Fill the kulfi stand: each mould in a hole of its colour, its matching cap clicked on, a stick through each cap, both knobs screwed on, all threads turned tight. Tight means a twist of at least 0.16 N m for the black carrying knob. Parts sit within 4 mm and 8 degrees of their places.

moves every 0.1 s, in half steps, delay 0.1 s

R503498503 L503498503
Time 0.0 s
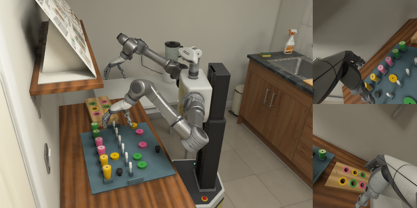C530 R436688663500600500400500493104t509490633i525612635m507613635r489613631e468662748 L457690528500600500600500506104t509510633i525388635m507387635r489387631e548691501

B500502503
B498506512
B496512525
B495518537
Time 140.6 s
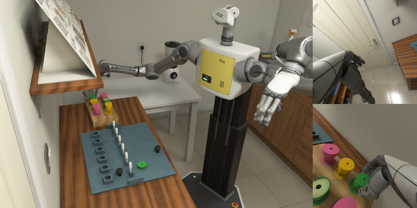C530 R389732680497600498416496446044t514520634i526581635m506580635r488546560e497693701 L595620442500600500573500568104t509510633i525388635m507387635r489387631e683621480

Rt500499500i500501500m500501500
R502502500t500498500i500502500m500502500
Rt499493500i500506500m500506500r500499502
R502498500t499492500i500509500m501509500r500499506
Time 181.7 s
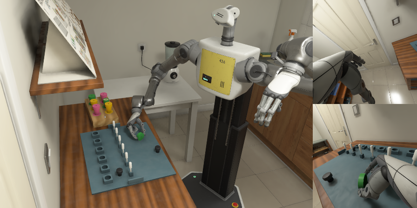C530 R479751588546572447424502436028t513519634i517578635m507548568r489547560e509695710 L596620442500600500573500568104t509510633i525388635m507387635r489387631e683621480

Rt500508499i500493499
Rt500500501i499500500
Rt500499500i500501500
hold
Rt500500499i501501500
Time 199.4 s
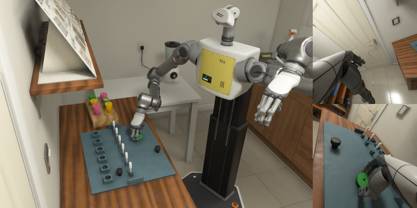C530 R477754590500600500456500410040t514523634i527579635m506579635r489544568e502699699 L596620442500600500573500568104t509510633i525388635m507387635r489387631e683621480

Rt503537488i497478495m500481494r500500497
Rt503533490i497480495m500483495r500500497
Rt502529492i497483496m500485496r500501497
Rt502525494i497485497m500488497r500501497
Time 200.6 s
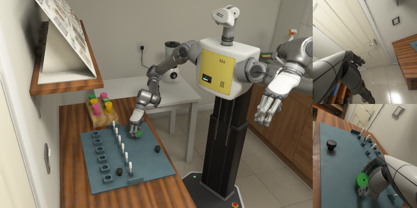C530 R473746595500600500449500414041t514521634i526578636m507579635r489547560e501694704 L596620442500600500573500568104t509510633i525388635m507387635r489387631e683621480

R443450575500530500500t502529492
R437456582500534500500t502528492i497485496
R436460584500534500500t502527493
R436464584502534500500t502526493
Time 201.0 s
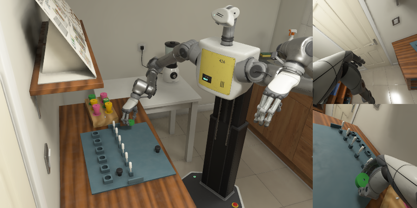C530 R462737610500600499432500426041t514522634i526579636m507579635r489547560e502686713 L596620442500600500573500568104t509510633i525388635m507387635r489387631e683621480

R434466586502536500500t502526494i498486497
R434470586502536500500t502526494m499489497
R434472586502536502500t502526494
R434474588502536502500t502525494m500489497
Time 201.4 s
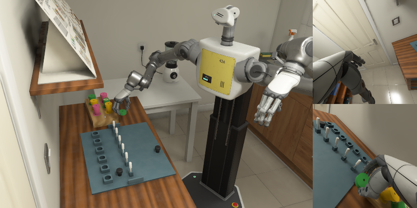C530 R448730628501600499416500446041t514521634i526579636m507579635r489547560e505676722 L596620442500600500573500568104t509510633i525388635m507387635r489387631e683621480

R433476590502536500500t502526494
R436478588502536500500t502525494
R434480588502538500500t502525494
R431482589502538502500t502525494e502486509
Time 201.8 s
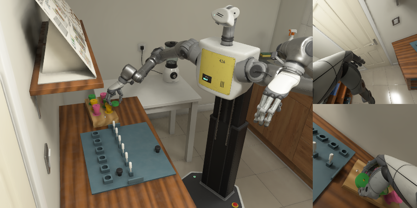C530 R433725646501600499404500471041t514521634i526579636m507579635r489547560e509671726 L596620442500600500573500568104t509510633i525388635m507387635r489387631e683621480

R434486588502536502500t502526494
R439494583502534500500t502526494
R447500574502530500500t502526494
R462508551502520502500t502526494
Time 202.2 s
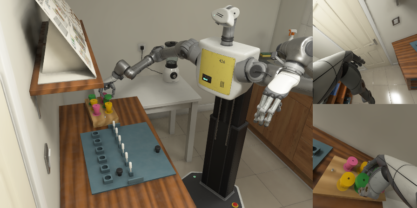C530 R419722664501600499400501496041t514521634i526579636m507579635r489547560e509669728 L596620442500600500573500568104t509510633i525388635m507387635r489387631e683621480

R481514529502512502500t502526494
R493510513502506500500t502526494
Rt502526494
Rt502526494
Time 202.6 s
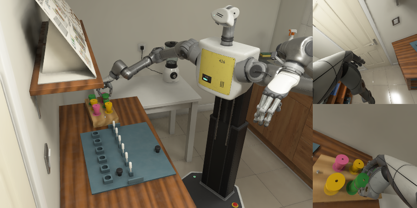C530 R415724670500600500400500504041t514521634i526579636m507579635r489547560e509671727 L596620442500600500573500568104t509510633i525388635m507387635r489387631e683621480

Rt502526494
Rt502526494
Rt502525494
Rt502525494
R502498500t502525494
Rt502526494
Rt502526494
Rt502526494
Rt502526494
R504504501t502525494
R504512501498500502500t502525494
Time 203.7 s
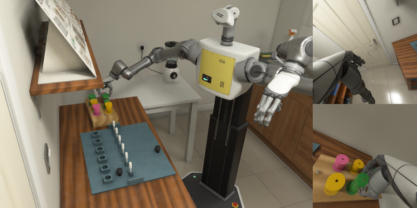C530 R415724670500600500400500504041t514521634i526579636m507579635r489547560e509671727 L596620442500600500573500568104t509510633i525388635m507387635r489387631e683621480

R502520500t502525494
R502524500498500500500t502526494
R502528500t502526494
R502530500t502526494
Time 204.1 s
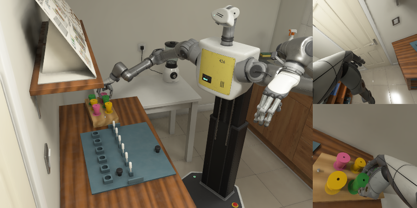C530 R415729669500600499400500504041t514521634i526579636m507579635r489547560e510674726 L596620442500600500573500568104t509510633i525388635m507387635r489387631e683621480

R502530500t502526494
R502526502t502525494
R503530503t502526493
Rt502528493i498486497m499487497
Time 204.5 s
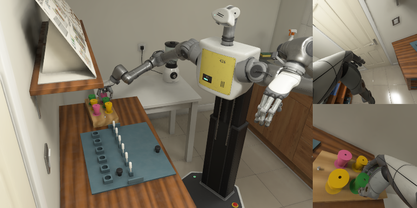C530 R415733669499600499400499504041t514521634i526578635m507578635r489547560e510677724 L597620442500600500573500568104t509510633i525388635m507387635r489387631e683621480

R502520502t503529492i498485496m499487496
R501504504t503532491i498483496m500484495e499494504
R501480504t503531491i498484496e496482507
R503456503t501522494e494472511
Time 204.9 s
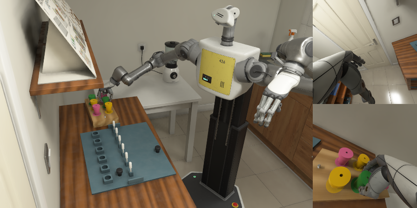C530 R415735669500600499400500504032t515527633i526575635m506575634r489547560e510677724 L595620442500600500573499568104t509510633i525388635m507387635r489387631e683621480

R506452501t500519495i498488497m500489497
R504462501t500517496i498489498m500491498
R500478498t500515497i498491499m500493498
Rt500512498i498493499m500494498
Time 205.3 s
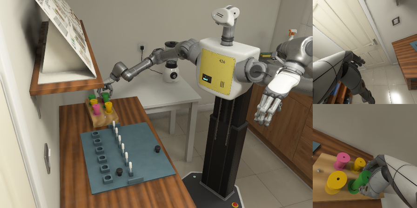C530 R416727669500600499400500504033t515526633i526575635m507575635r489547560e510672727 L596620442500600500573500568104t509510633i525388635m507387635r489387631e683621480

R500498502t499510498
Rt499509499i499495499m500496499
Rt499507499
Rt499507499
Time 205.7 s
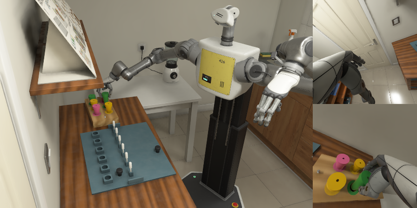C530 R415726669500600499400500504034t514525634i526575635m507575635r489547560e509671727 L595620442500600500573500568104t509510633i525388635m507387635r489387631e683621480

Rt499507498i499496499m500497499
R502506500500500502500t499507498
R504516501502500502500t499507498
R504522499503500503500t499510498i499495499m500496499
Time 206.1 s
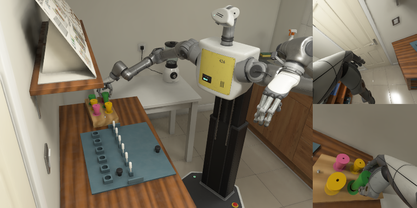C530 R415727669500600499400500504035t514524634i526575635m507575635r489547560e509672727 L596620442500600500573500568104t509510633i525388635m507387635r489387631e683621480

R502526498503500505500t499514498i499493499m500494499
R502530498503500505500t499515497m500493498
R504528499505500505500t499510498i499494499m500495498
R504524499t500503499i500498499m500498499
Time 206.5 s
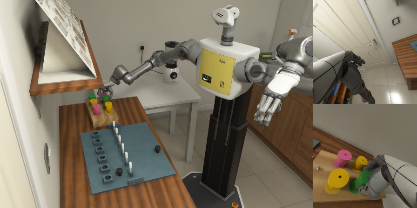C530 R415733669497600501400497504034t514525634i526575635m507575635r489547560e511677725 L596620442500600500573500568104t509510633i525388635m507387635r489387631e683621480

R502520498502500502500t500499500i500500499m500501500
R502510500502500502500t500499500i500501500
R502502500t500499500i500501500m500501500
Rt500499500i500502500m500501500
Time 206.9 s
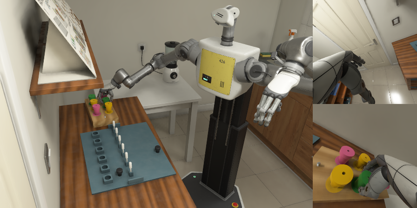C530 R416737669495600504400495504036t514523634i526576635m507576635r489547560e512680723 L596620442500600500573500568104t509510633i525388635m507387635r489387631e683621480

Rt500497500i500503500m500503500
Rt499493500i500508500m500508500r500499503
R502496502t498490500i500511500m500511500r500497506
R502486502r500497507
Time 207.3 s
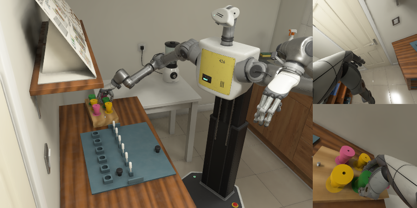C530 R416737669495600504400495504047t513519634i526582635m507582635r489546562e512680723 L596620442500600500573500568104t509510633i525388635m507387635r489387631e683621480

R502472502t501504500i500497500m500497500r500498508
R504458499t502510500i500490500m500490500e490472510
R506450489500496500500t502513500i500488500m500488500
R514454466500488498500t500504500i499499500m500499500
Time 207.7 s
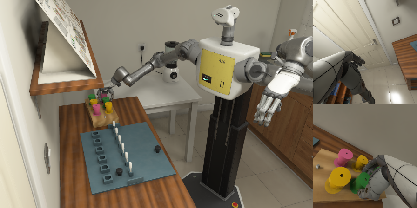C530 R416732669495600504400495504047t513519634i526582635m507582635r489543570e511677725 L596620442500600500573500568104t509510633i525388635m507387635r489387631e683621480

R522462437500482498500t501514497i499496499m500496498r500500498
R531474415498476498500t501517497i499493499m500493498r500500497
R536482403499472496500t499497501i500500501m500499501r500500501
R536488399499470496500t499493502i500500501m500499501e460494477
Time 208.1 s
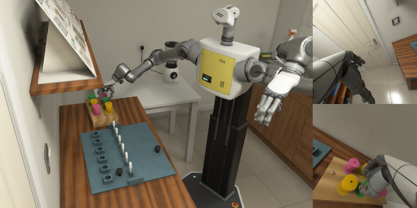C530 R420724656495600503400496492026t516533632i525575634m507575634r489544569e507674724 L596620442500600500573500568104t509510633i525388635m507387635r489387631e683621480

R536492399499468496500t499499500i500499500m500499500r500500502
R536498399498468498500t502519495i499490498m500491497r500500498
R537502397497470497500t500499500i501500500m500501500r500500501
R539506398497470495500t500504500i500497500m500497500r500500499
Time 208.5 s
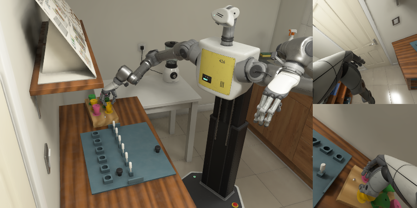C530 R428723634497600503405498469021t516534632i525572635m507572634r489543571e498674718 L596620442500600500573500568104t509510633i525388635m507387635r489387631e683621480

R538510400497470497500t498489503i501504501m500504502r500500501
R535518407497472497500
R528524420497476497500r500500501
R519526449497484497500
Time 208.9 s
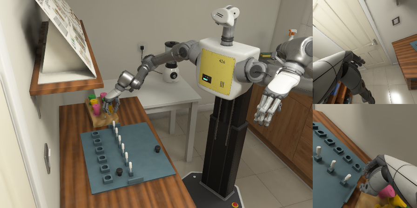C530 R435726613499600501414500450026t515531634i526572635m507573635r489543571e491680707 L596620442500600500573500568104t509510633i525388635m507387635r489387631e683621480

R511522476498492500500t500499500
R506514493498496500500
hold
hold
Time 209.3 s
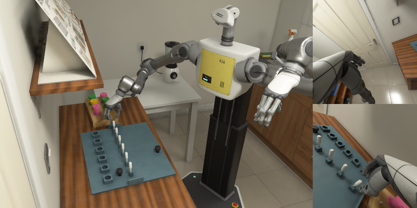C530 R438730605500600500418500443029t515528634i526573635m507574635r489543571e490684703 L596620442500600500573500568104t509510633i525388635m507387635r489387631e683621480

hold
hold
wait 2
R499498504
hold
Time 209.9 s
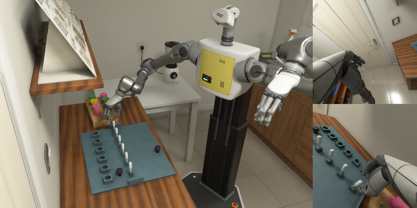C530 R438730605500600500418500443029t515528634i526573635m507574635r489543571e490684703 L596620442500600500573500568104t509510633i525388635m507387635r489387631e683621480

hold
hold
R502506500
R502514500
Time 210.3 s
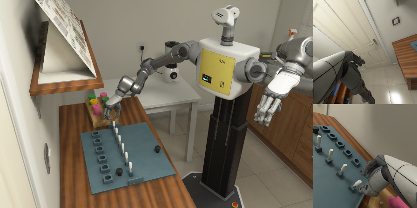C530 R438731605500600500418500443029t515528634i526573635m507574635r489543571e490684703 L596620442500600500573500568104t509510633i525388635m507387635r489387631e683621480

R502526502
R502536502t500501500i500499500m500499500
R502532502t501505500i500495500m500495500
R502520502t501508500i500492500m500492500
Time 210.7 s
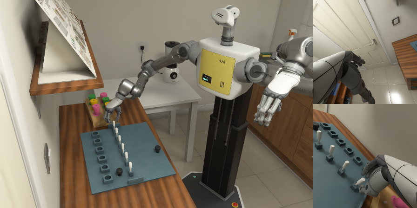C530 R438737605500600500418500443028t515529634i526573635m507573635r489543571e492687702 L596620442500600500573500568104t509510633i525388635m507387635r489387631e683621480

Rt502510500i500490500m500490500
R502502500t500504499i499498499m500498499
Rt501516495i498492498m500492497r500500498
Rt500500501i500498500m500498500r500500501
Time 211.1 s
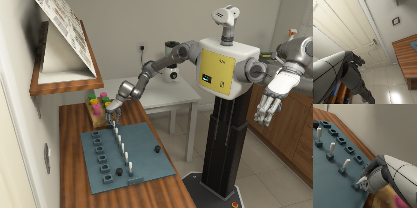C530 R438739605500600500418500443011t516537634i525565635m507565635r489543571e493689702 L596620442500600500573500568104t509510633i525388635m507387635r489387631e683621480

Rt499495501i501502500r500500501
Rt500504499i500497499m500501500r500500501
R502498502t502523491i498488496m499491496r500500497
R502496502t504535484i497482493m499485492
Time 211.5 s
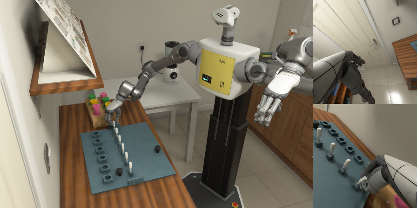C530 R438739605500600500418500443008t517539633i526564635m507562634r489543572e493689702 L596620442500600500573500568104t509510633i525388635m507387635r489387631e683621480

R502486502t503531485i497481493m499485493r500500497
R500472502t503527487m500491496r500500497
R499452504t502523489i495483494m500501502r500500497e481470504
R498440510500502500500t501516494i494484495m500500501r500500497e477462509
